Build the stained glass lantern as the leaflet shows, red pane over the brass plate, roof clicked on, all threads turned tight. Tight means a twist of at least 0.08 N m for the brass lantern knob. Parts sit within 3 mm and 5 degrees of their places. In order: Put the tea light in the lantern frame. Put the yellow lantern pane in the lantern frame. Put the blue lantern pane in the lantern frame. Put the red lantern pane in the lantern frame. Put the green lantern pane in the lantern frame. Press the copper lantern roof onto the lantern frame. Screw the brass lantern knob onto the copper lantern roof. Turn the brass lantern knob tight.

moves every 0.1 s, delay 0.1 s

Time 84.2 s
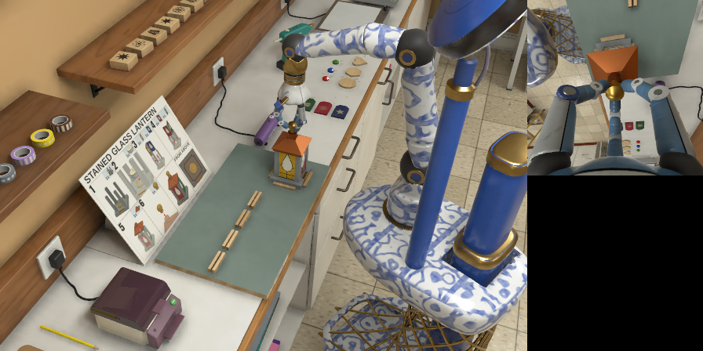C541 R522755598500600500460500592022t500481646i516510646m483510646e589672557

R500499501500555500500
R500499501501555500500
R500499500501555500500t499513494i482492491m514493494
R500499500500556500500
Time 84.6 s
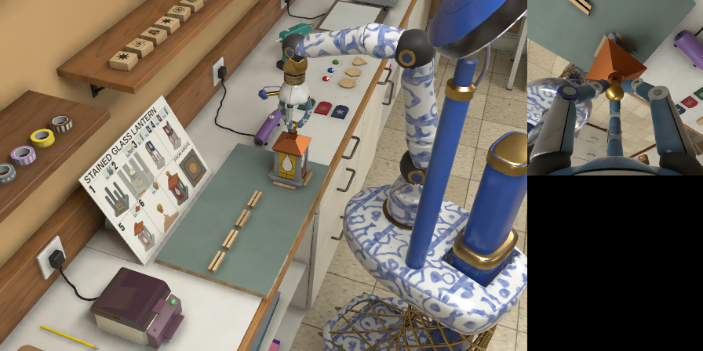C541 R522755598500600500540500592022t500481646i515510646m483509646e588672557

R500499500500555500500
R501499500500555500500
R501499500500555500500
R500499500500555500500t499513494i483490490m515493493
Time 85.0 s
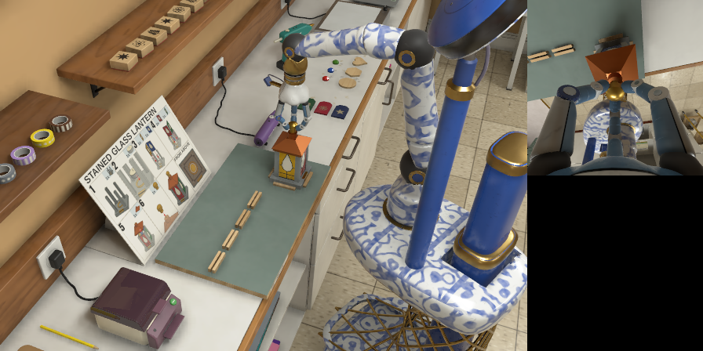C541 R522755598500600500595500532022t500482646i515511646m482510646e588672556

R500499500500551500500
R500499500500532500500t499512494
R500499500500512500500
hold
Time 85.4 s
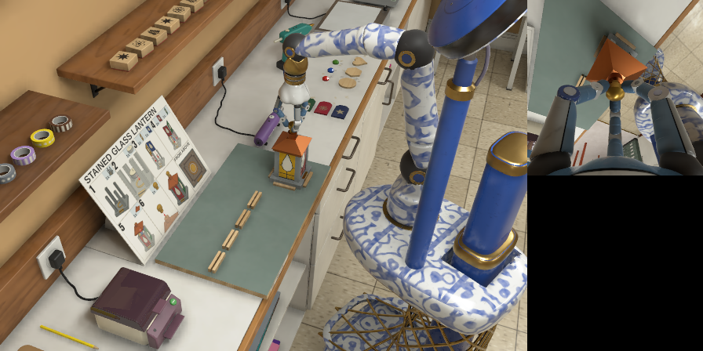C541 R522755598500600499594500465022t500482646i515511646m483510646e588672556

Rt499512494m516493492
Rt499509496i487492493m512495495
R500500500500499500500t500503499i495497498m504498499
Rt500499500i501500500m499500500
R500500500500498500500t500499500i501500500m499501500
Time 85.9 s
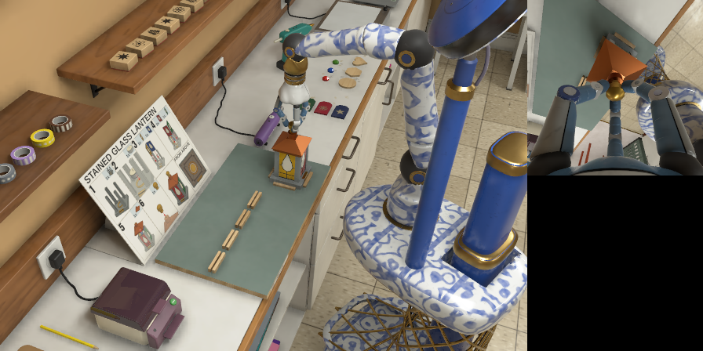C541 R522755598500600499593500464022t500482646i515511646m482510647e588672556

R500500500500497500500t500498500i501501500m499501500
R500500500500492500500t500498500i502501500m498501500
R500500500500484500500t500496500i503502500m496502500
R500500500500469500500m497502500
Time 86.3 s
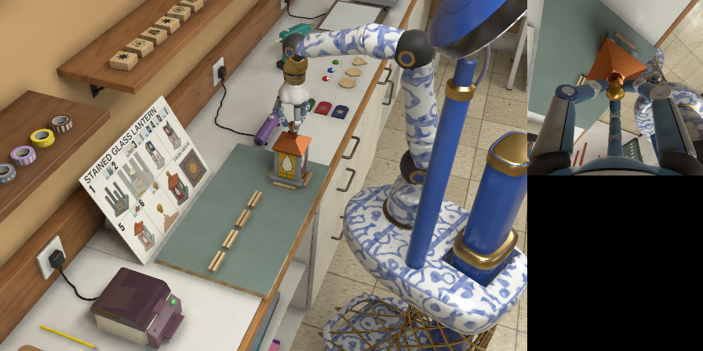C541 R522755598500600499595500470027t500479646i517512647m480511647e588672556

R500499500500454500500i503501500
R500499500500447500500t500499500i503500500
R500500500500445500500t500499500
R500500500500445500500t500499500
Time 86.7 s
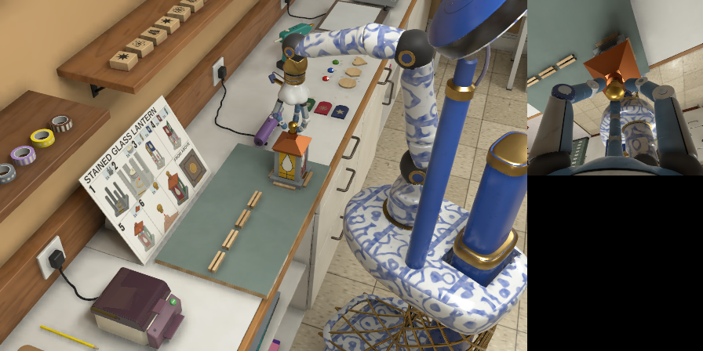C541 R522755598500600500598500520034t500476646i520514647m478513647e588672556

R501500500500446500500
R500500500500445500500
R500500500499445500500
R500500500499445500500
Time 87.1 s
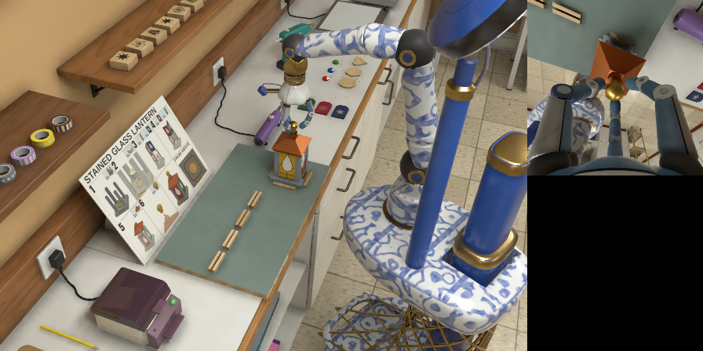C541 R522755598500600500552500585035t500475646i522513647m478513647e589672557

R500500500500445500500
R500499500500446500500
R500499500499446500500
R500500500499445500500
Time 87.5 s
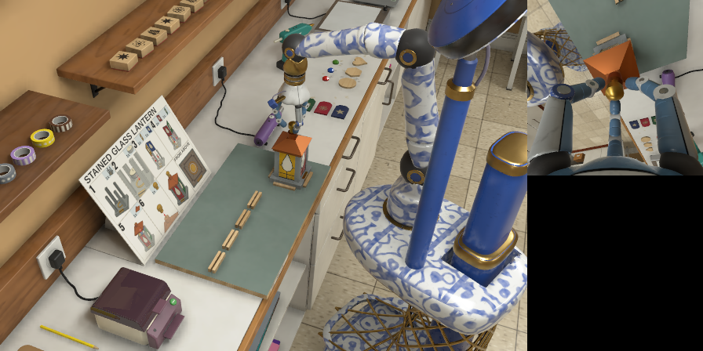C541 R522755598500600500463500593035t500475646i522513647m478513647e589672557

R500500500500446500500
R500500500500445500500
R500500500500445500500
R500500500499445500500
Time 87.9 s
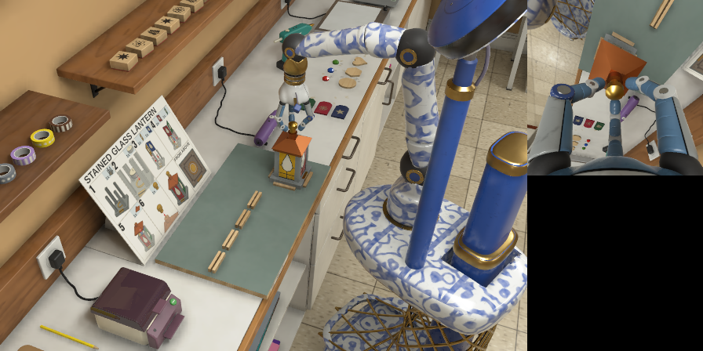C541 R522755598500600500407500536035t500475646i522513647m478513647e589672558

R500500500499446500500
R500500500500445500500
R500499501500445500500
R500499500500446500500
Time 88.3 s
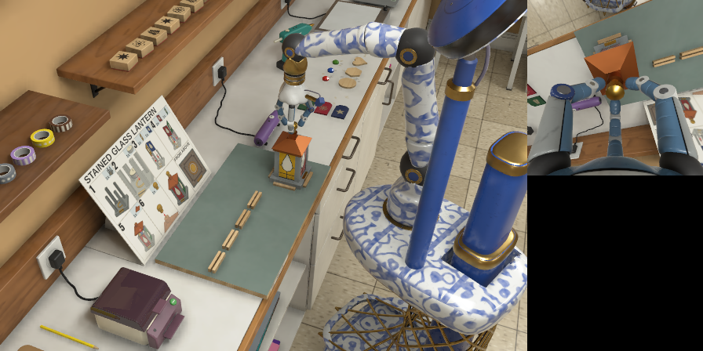C541 R522755598500600500410500456035t500475646i522513647m478513647e589672558

R500500500500446501500
R501500500500445501500
R501500500500446500500
R500500500500446500500
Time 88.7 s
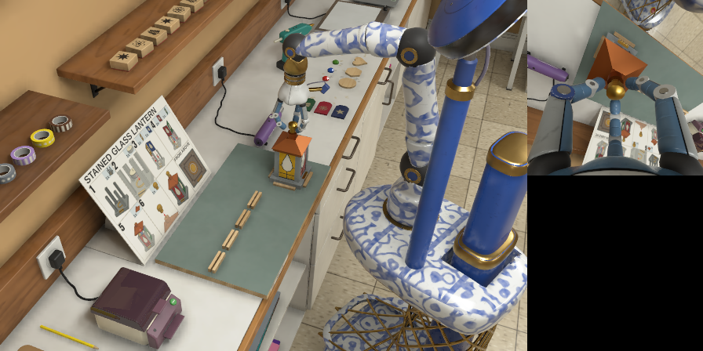C541 R522755598500600500471500404035t500475646i522513647m478513647e590672558

R500500500500445500500
R500500500500445500500
R500500500500449500500
R500499500500469500500
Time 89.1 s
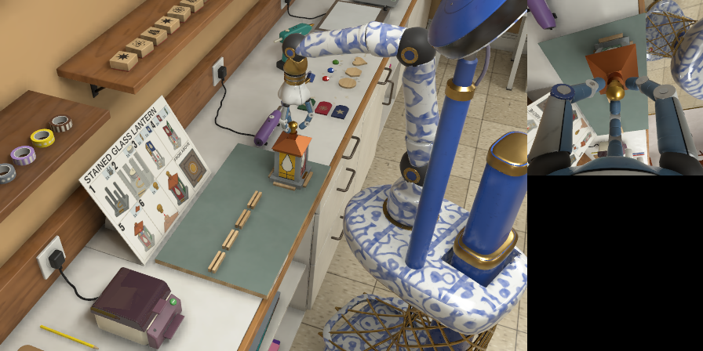C541 R522755598500600500551500414035t500475646i522513647m478513647e590672559

R500499500500489501500
hold
hold
hold
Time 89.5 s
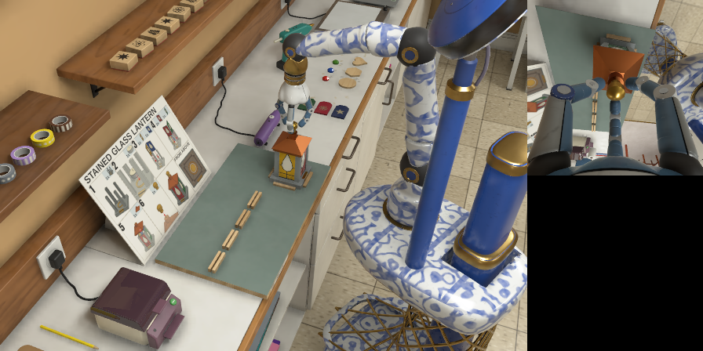C541 R522755598500600500573500432035t500475646i522513647m478513647e590672559

hold
R500500500500501500500t500505500i495497500m505497500
hold
R500500500500502500500i495497500m505497500
Rt500505500i495497499m505497499
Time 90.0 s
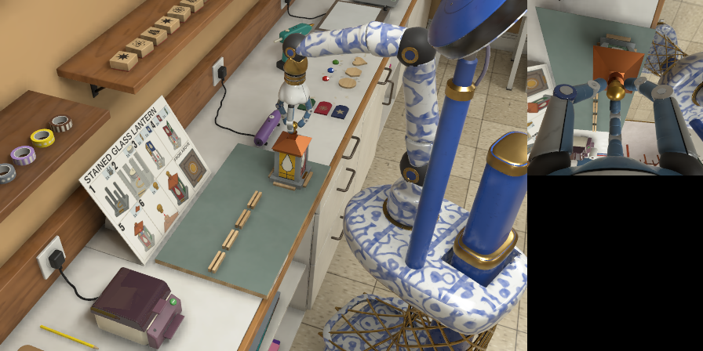C541 R522755598500600500572500431028t500478646i519511647m481511647e590672559

R500500500500503500500i499499499m501499499
R500500500500508500500t500501500i497498499m503498499
R500500500500526499500t500504498i491495496m509495496
R500500500500545499500t500509495i484491492m515491492
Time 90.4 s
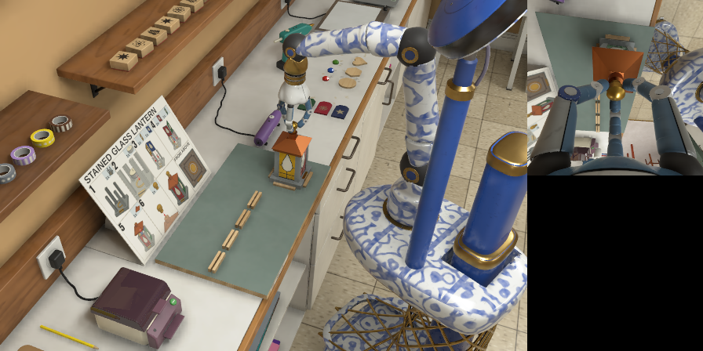C541 R522755598500600500567500426025t500481647i518511647m482511647e590672559

R500500500500554500500t500513493i482491490m518489490
R500499500500555500500t500512494
R500499500500555500500i482492491m516490491
R500499500500555500500
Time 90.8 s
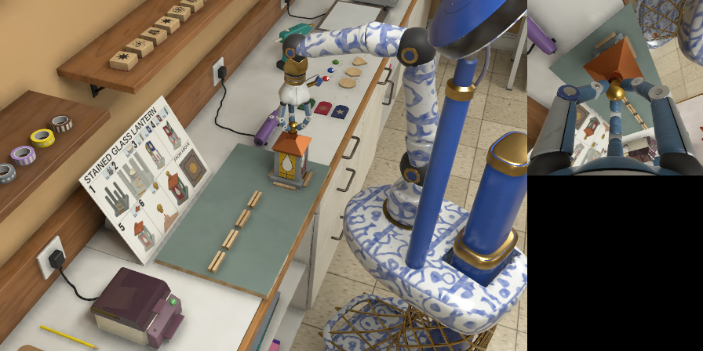C541 R522755598500600500500500400022t500482646i517509646m484510646e590672559

R500499500500556500500
R499499500500556499500
R499499500500555499500
R499499500500555500500
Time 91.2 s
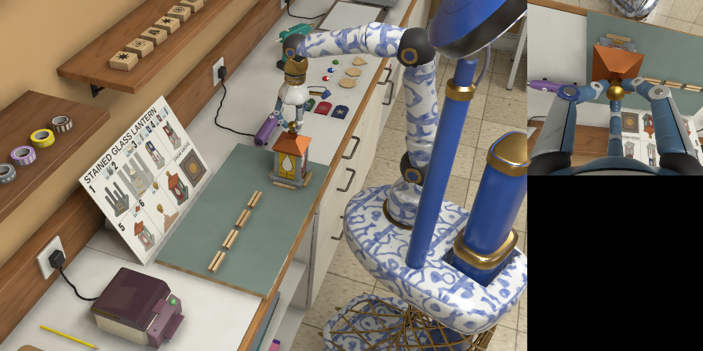C541 R522756598500600500426500433022t500482646i517509646m484510646e589672558

R500499500501555500500
R500499501501555500500
R499499501500555500500i482494491m515490492
R500499501500556500500
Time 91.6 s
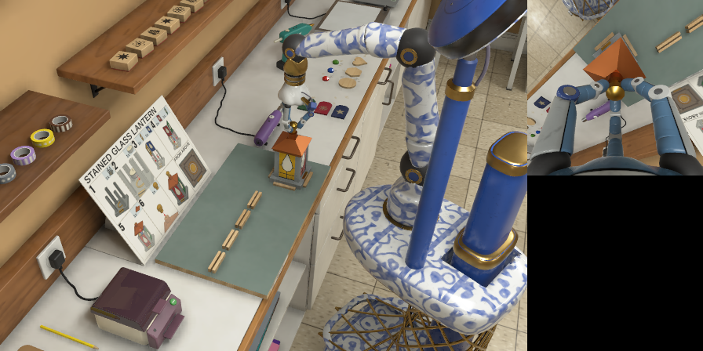C541 R522756598500600500400500510022t500481646i517508646m484510646e589672558

R500499501500555500500
R500499501500556500500
R500499501500556500500
R500498501500555500500
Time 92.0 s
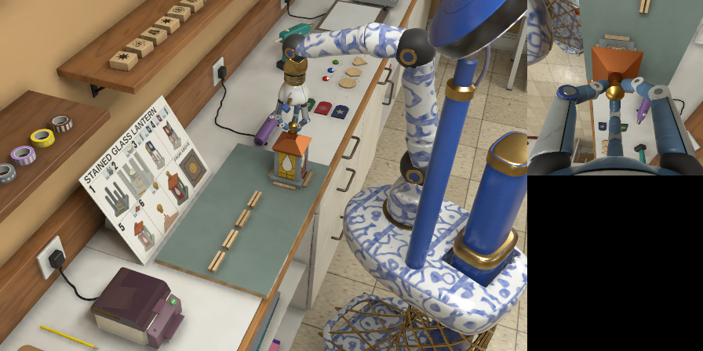C541 R522756598500600500440501580022t500481646i517509646m484509646e589672558

R500498501501555500500
R500499501501556500500
R500499501500556500500
R500498501500555500500
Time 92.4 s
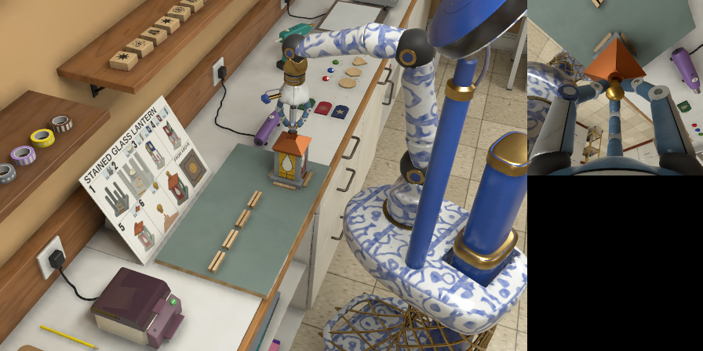C541 R522756598500600500519500598022t500481646i516509646m483509646e589672557

R500498501501555500500
R500498500501555500500
R500498500500556500500
R500498501500555500500
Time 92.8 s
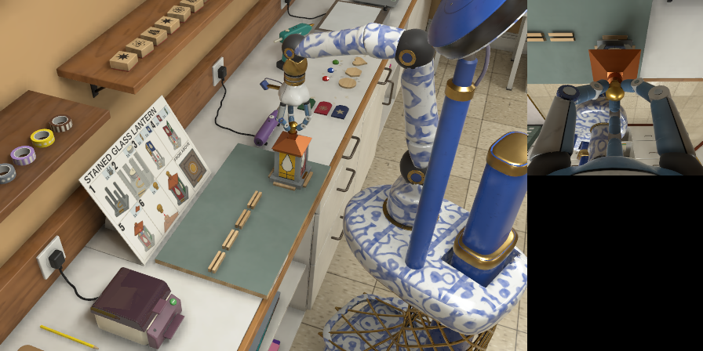C541 R522756598500600500585500552022t500481646i516509646m483509647e588672557

R500498500501555500500
R500498500501552500500
R500498500500532500500
R500498500500512500500
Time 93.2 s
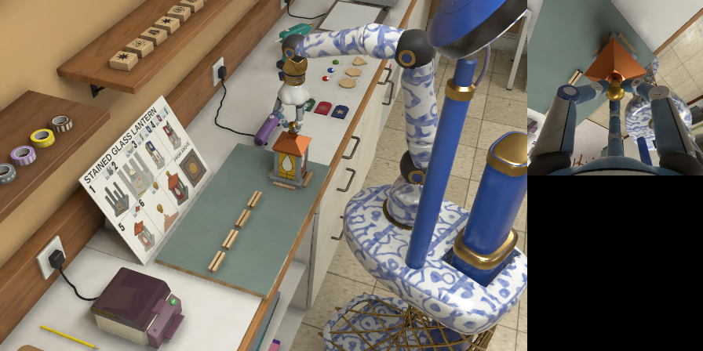C541 R522756598500600500597500474022t500482646i516510646m483509647e588672556

hold
hold
hold
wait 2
R500497500
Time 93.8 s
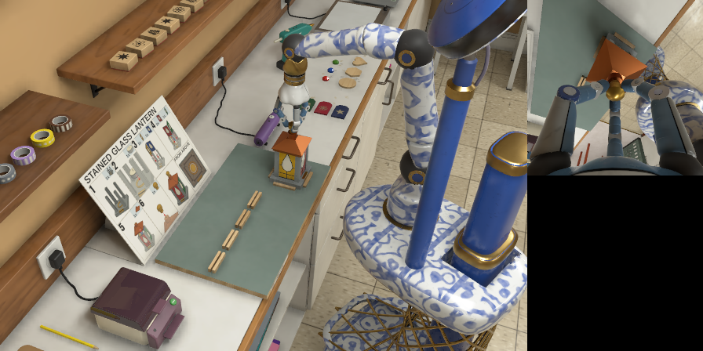C541 R522756598501600500593499464022t500482646i516510646m483509647e588672556

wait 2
Rt500506497i491496496m509495496
R500497500500499500500t500499500i500499500m501500500
R500498500500498500500i501500500m499500500
R501498500500497500500t500498500i501501500m499501500
R501499500500492500500t500498500i501501499m499501499
R500500500500484500500t500498500i502501499m498501499
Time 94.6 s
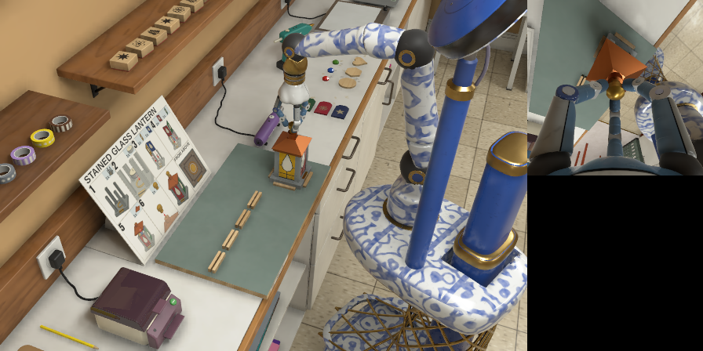C541 R522755598500600500594500467026t500480646i518511647m481510648e588672556

R500500500500469500500t500496500i504502500m496502499
R500500500500454500500m497502500
R500500500500447500500
R500500500500445500500m500501500
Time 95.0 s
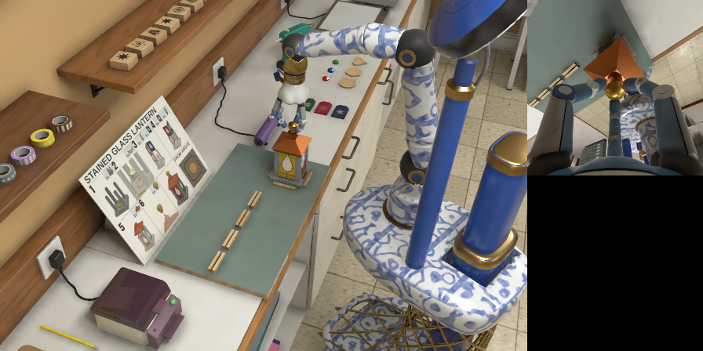C541 R522755598500600500599500511033t500476646i521512647m478512647e588672557

R500500500499445500500
R500500500499446500500
R500500500500446500500
R501500500500445500500
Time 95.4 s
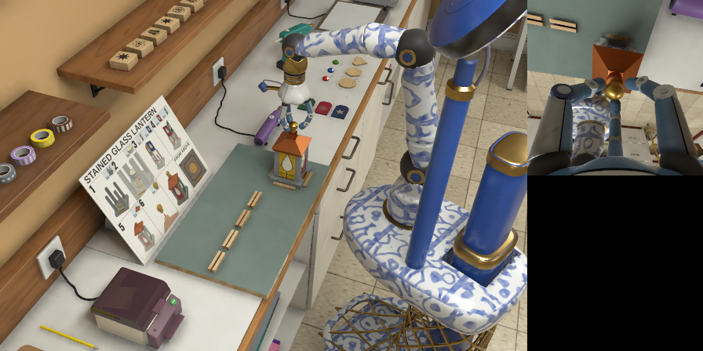C541 R522755598500600500560500580035t500475646i522513647m478513647e589672557

R500499500499445500500
R500499500499446500500
R500500500500446500500
R500500500500446500500
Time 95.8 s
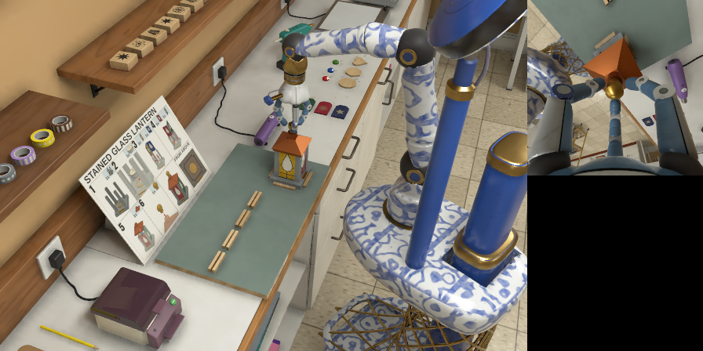C541 R522755598500600500481500598035t500475646i522513647m478513647e589672557

R500500500499445500500
R500500501499445500500
R500500500500446500500
R500500500500446500500
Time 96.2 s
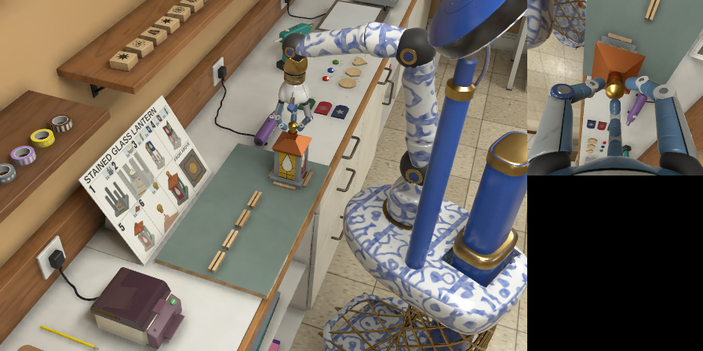C541 R522755598500600500415500553035t500475646i522513647m478513647e589672558

R500499500500445500500e499500497
R500499500500446500500
R500500499500445500500
R501500500500445500500
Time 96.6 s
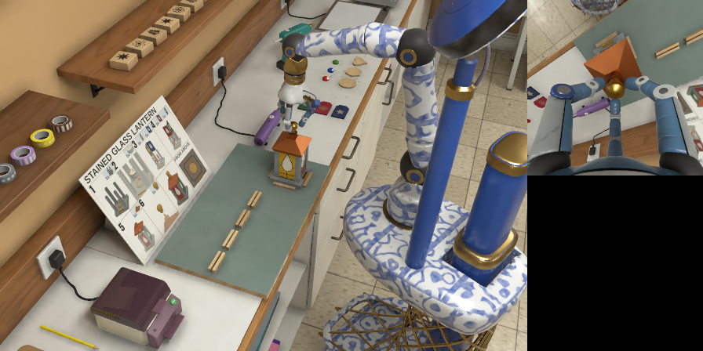C541 R522755598500600500403500475035t500475646i522513647m478513647e589672557

R500500500499445500500
R500500500500445500500
R500500500500446500500
R500499500500445500500
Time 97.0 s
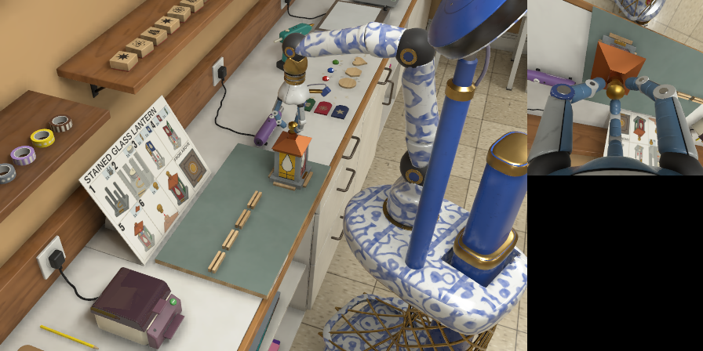C541 R522755598500600500453500412035t500475646i522513647m478513647e589672558

R500500500500445500500
R500500500500446501500
R500499500500446501500
R500499500500449500500
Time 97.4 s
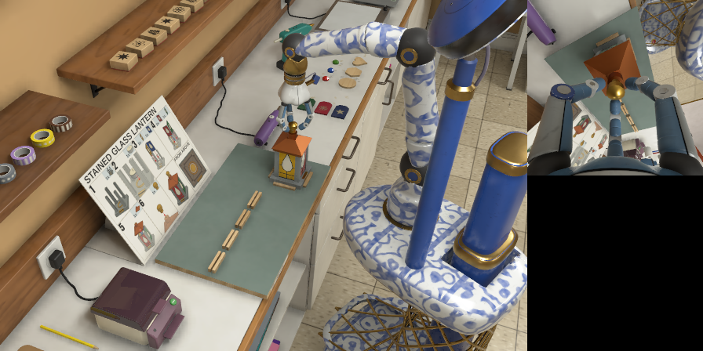C541 R522755598500600500533500406035t500475646i522513647m478513647e590672558

R500500501500468500500
R500500500500489500500
R501500500
hold
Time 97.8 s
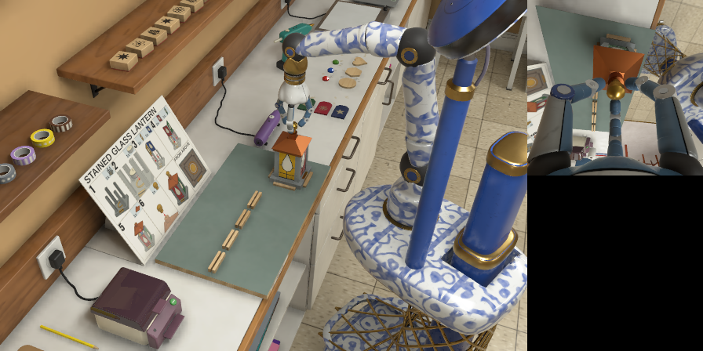C541 R522755598500600500573500432035t500475646i522513647m478513647e590672559

hold
hold
R500500500
R500501500
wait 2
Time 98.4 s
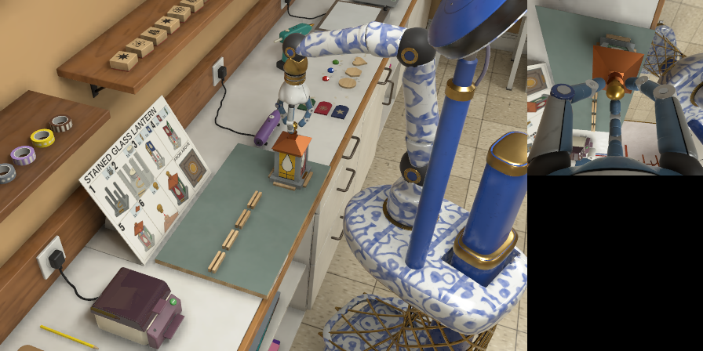C541 R522755598500600500573500432035t500475646i522513647m478513647e590672559

hold
Rt500504500i496497500m504497500
R500500500500501500500
R500500500500502500500t500504500i495497500m504497500
R500500500500502500500t500504500i495497500m504498500
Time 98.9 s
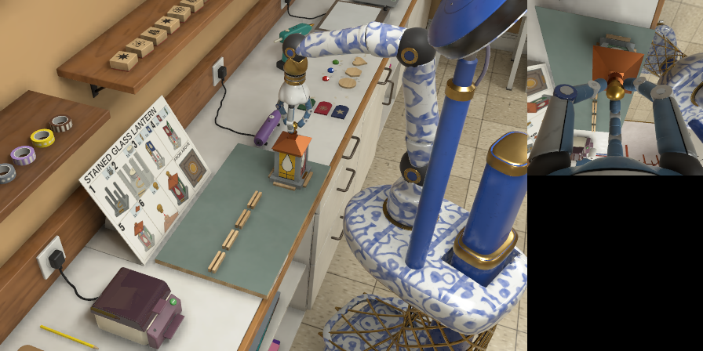C541 R522755598500600500573500431027t500478646i519511647m481511647e590672559

R500500500500503500500t500504501i499500500m501500500
R500500500500508500500t500501500i497499499m502499499
R500500500500526500500t500504497i491495495m508495496
R500500500500545500500t500509495i485492492m514491493
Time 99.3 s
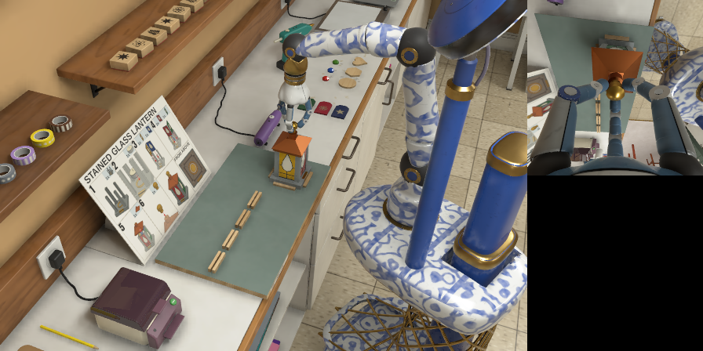C541 R522755598500600500564500423025t500480647i518510647m482511647e590672559

R500500500500554500500t500512494i482490490m517489491
R500499501500556500500i483491491
R500499501500556500500i483492491m515490492
R500499501500555500500
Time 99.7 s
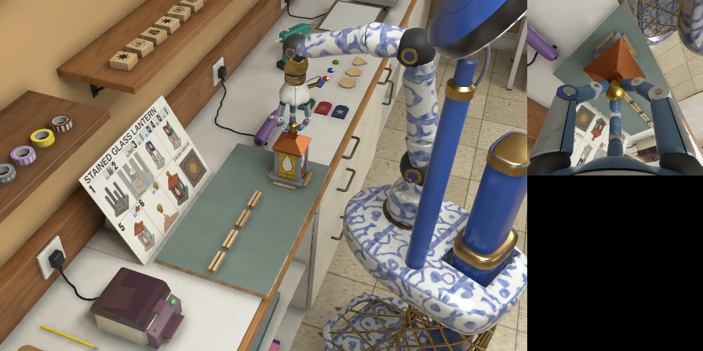C541 R522756598500600500490500401022t500482646i517509646m484510646e590672558

R500499501500555499500
R500499501500555499500
R500499501500556500500
R500499501500556500500
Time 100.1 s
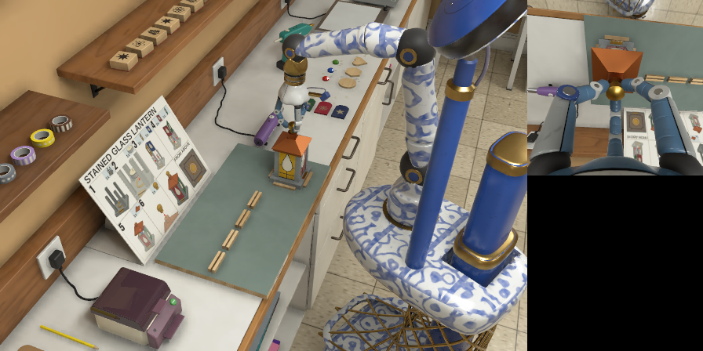C541 R522756598500600500420500440022t500481646i517509646m484510646e589672558

R500499501500555500500
R500499501500555500500
R500499501500555500500
R500499501500556500500i482493491m514489492
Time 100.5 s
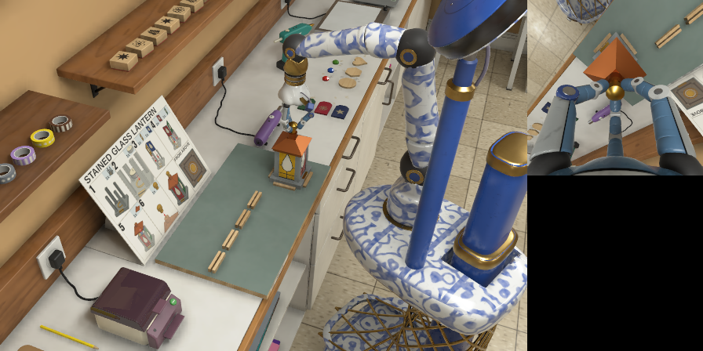C541 R522756598500600500400500509022t500481646i517508646m484510646e589672558

R500499501500556500500
R500499501500555500500
R500499501500555500500
R500499501500555499500
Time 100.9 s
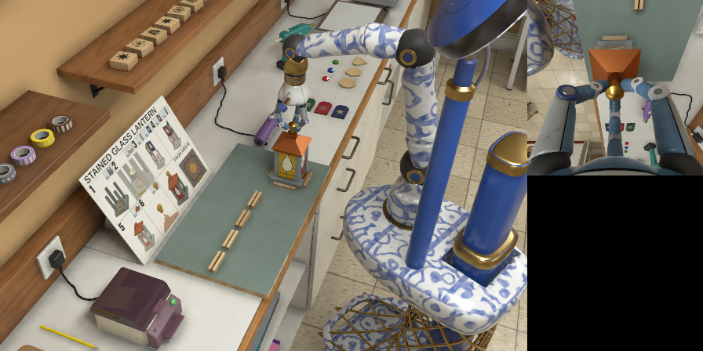C541 R522756598500600500448500586022t500481646i516508646m483509646e589672557

R501499501500556499500
R501499501501556500500
R501498500501556500500i483494492
R500498500500555500500
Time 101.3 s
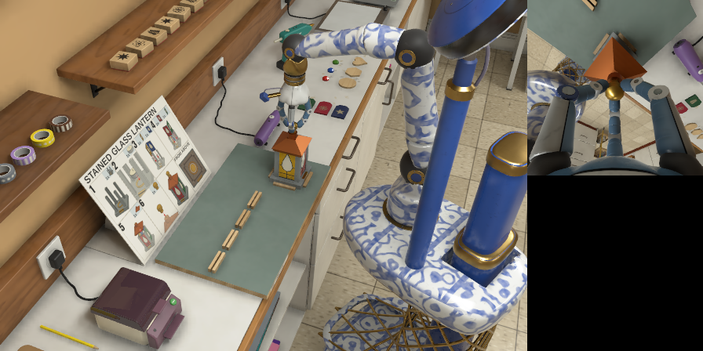C541 R522756598500600500529500596022t500481646i516508646m483509646e588672557

R500499500500555500500
R501499500501555500500
R500498500501556500500
R500498500500556500500
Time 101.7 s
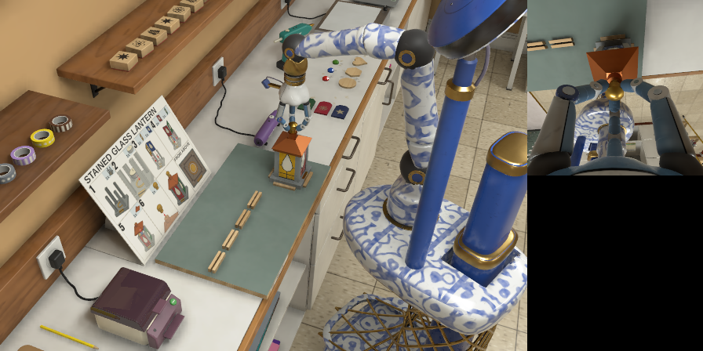C541 R522756598500600500590500543022t500481646i516509646m483509646e588672556

R500499500500556500500
R500499500500552500500
R500498500500532500500
R500498500500512500500
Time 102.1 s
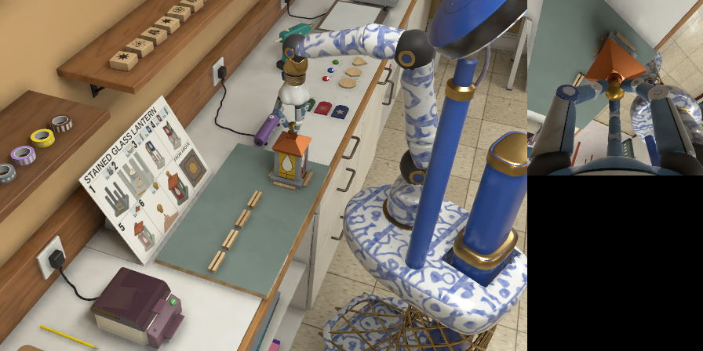C541 R522756598500600500596500474022t500481646i516509646m483509647e588672556

Rt500510496i487494494m513492493
Rt500508497i489496495m511493494
hold
R500499500
R500499500500499500500t500504498i494497497m506496497
Rt500500499i500499500m501500500
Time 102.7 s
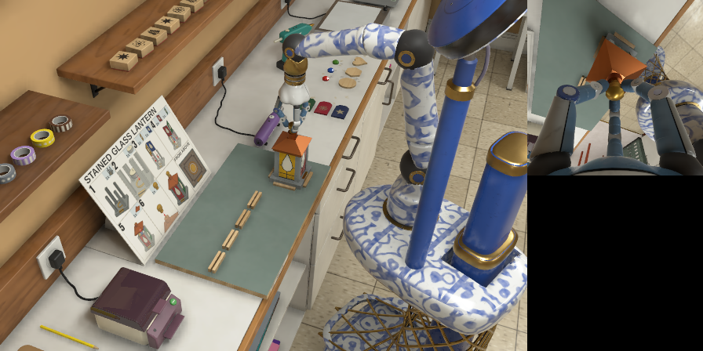C541 R522756598500600499593500464022t500481646i516510647m482509647e588672556

R500499500500498500500t500499500i501500500m499500500
Rt500498500i501501500m499501500
R500499500500495500500t500498500i502501499m498501499
R500500500500489500500t500497500
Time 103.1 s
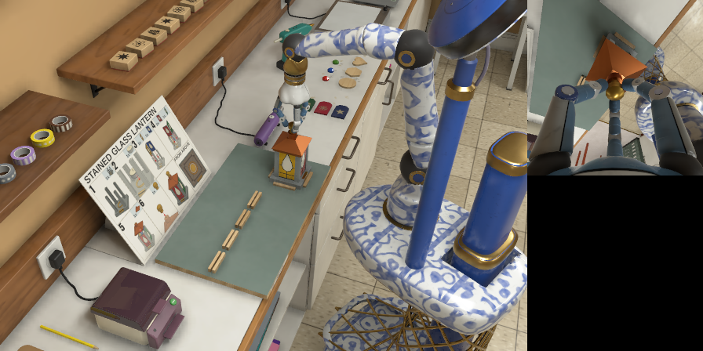C541 R522755598500600500594500466026t500479646i518510647m481510647e588672556

R500500500500477500500i503502500m497502500
R500500500500461500500t500498500i503502500
R500500500500451500500i503502500
R500500500500447500500t500499500i502501500
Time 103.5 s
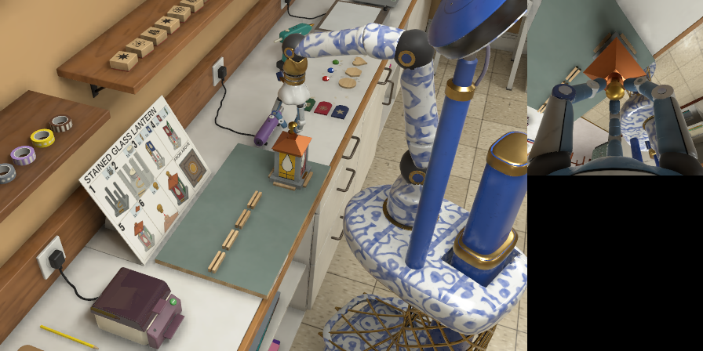C541 R522755598500600500600500500032t500476646i520512647m478512647e588672556

R501499501500446500500t500499500m500501500
R501499500500446501500
R500500500499447500500
R500500500499447500500
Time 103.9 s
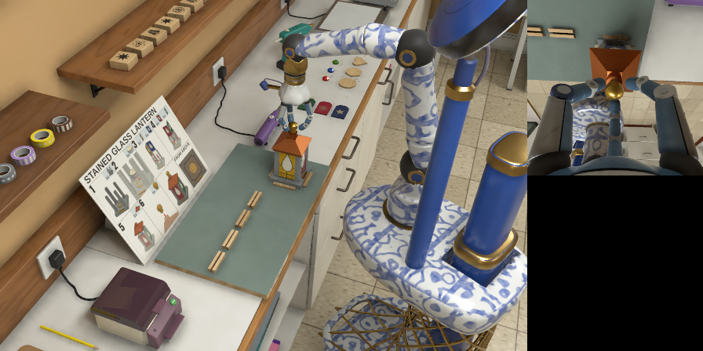C541 R522755598500600500569500572035t500475646i522513646m478513647e589672557

R500500500500446500500
R500500500500447500500
R500500500500446500500
R500500501500446500500
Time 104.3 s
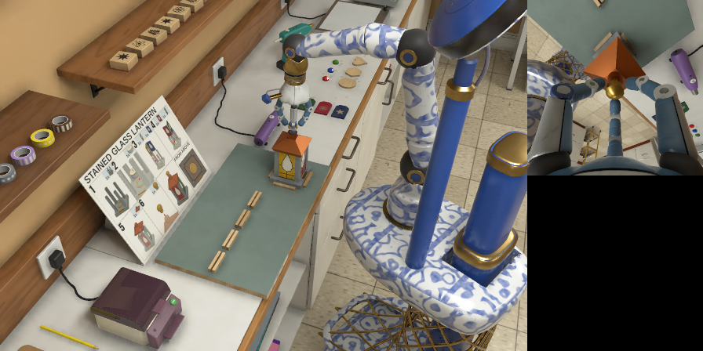C541 R522755598500600500496500600035t500475646i522513646m478513647e589672557

R500499500499447500500
R500500500499447500500
R500500500500458500500
R500500500500480500500
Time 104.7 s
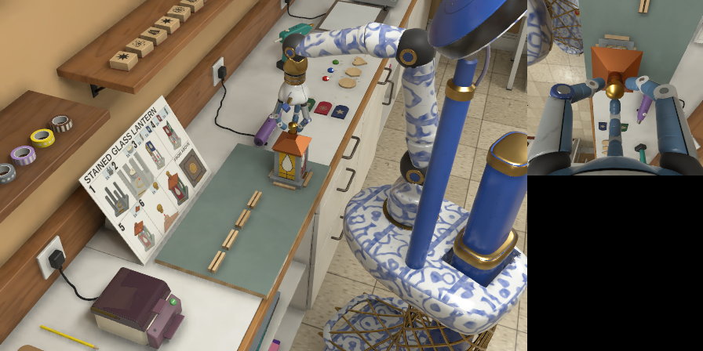C541 R522755598500600500432500574035t500475646i522513646m478513647e589672558

R500500500500495500500
hold
hold
R500499500500501500500t500504500i496497500m505497500
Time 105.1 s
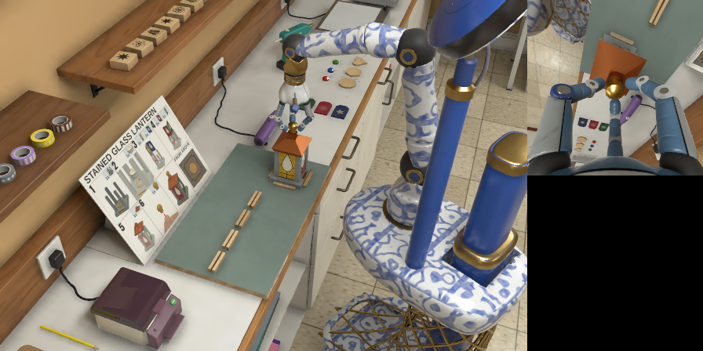C541 R522756598500600500414500552035t500475646i522513646m478513647e589672558

R500499500500502500500
R500500500500502500500t500504500i496497500
R500500500500502500500t500504501i496498500m505497500
R500500500500503500500t500499500i499500500m505497500
